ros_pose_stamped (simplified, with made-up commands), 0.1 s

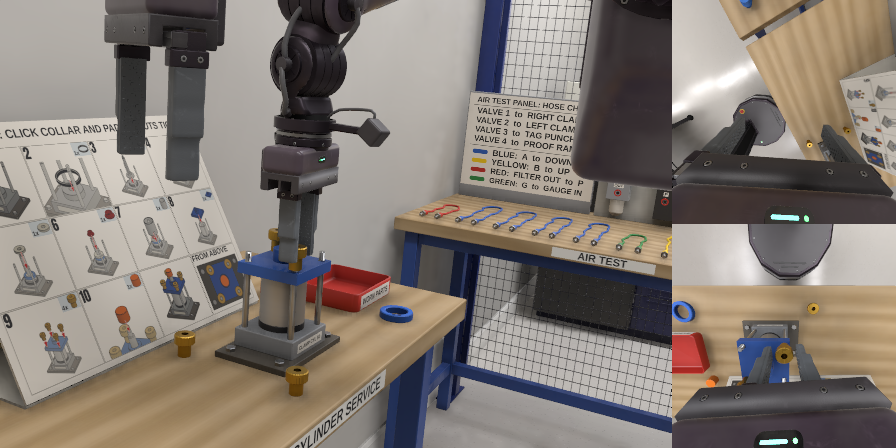R 447 -32 145, 0 0 -100, -11 99 0, 33. L 392 273 287, 0 0 -100, 86 -50 0, 110. Base. Camera 26 678 358, 45 -87 -21, -88 -48 8
right_pose: {position: {x: 0.4473, y: -0.0324, z: 0.1450}, orientation: {x: 0.053, y: -0.999, z: -0.001, w: 0.002}}
right_gripper: {position: 0.0334}
left_pose: {position: {x: 0.3921, y: 0.2728, z: 0.2867}, orientation: {x: 0.867, y: 0.498, z: 0.001, w: 0.000}}
left_gripper: {position: 0.1100}
base: {forward: 0.0000, left: 0.0000, turn_left: 0.000}

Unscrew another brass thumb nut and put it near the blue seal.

right_pose: {position: {x: 0.4480, y: -0.0323, z: 0.1448}, orientation: {x: -0.182, y: -0.983, z: 0.000, w: 0.002}}
left_pose: {position: {x: 0.3920, y: 0.2730, z: 0.2866}, orientation: {x: 0.867, y: 0.498, z: 0.001, w: 0.000}}
